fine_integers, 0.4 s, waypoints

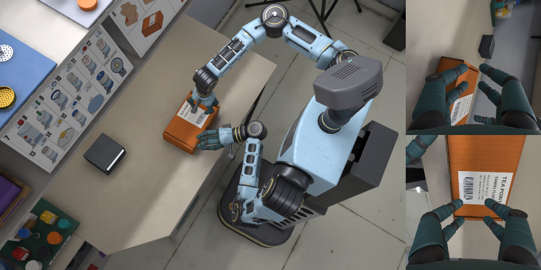R 457 -31 128, 0 0 -100, 100 3 0, 36, tips 18 -25 131, 19 27 132, -19 27 132, -19 -25 131. L 386 102 119, 75 49 -44, 36 25 90, 18, tips 19 17 131, 19 -17 131, -19 -17 131, -19 17 131. Base. Camera 225 529 1491, 12 -31 -94, -88 -48 5
45689,-3051,12848,-21894,-22492,-43,3612,1827,-2519,13079,1857,2713,13173,-1857,2705,13165,-1857,-2486,13127,38629,10207,11900,10876,20343,12654,1828,1891,1729,13103,1857,-1719,13108,-1857,-1677,13086,-1857,1657,13072,0,0,0

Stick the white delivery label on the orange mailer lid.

45755,-12976,15249,-21878,-22492,32,3489,1825,-2549,13075,1857,2611,13116,-1857,2640,13143,-1857,-2572,13131,38558,10116,11935,10874,20339,12666,1810,1891,1698,13075,1857,-1707,13050,-1857,-1621,13028,-1857,1666,13067,-3,-4,-1
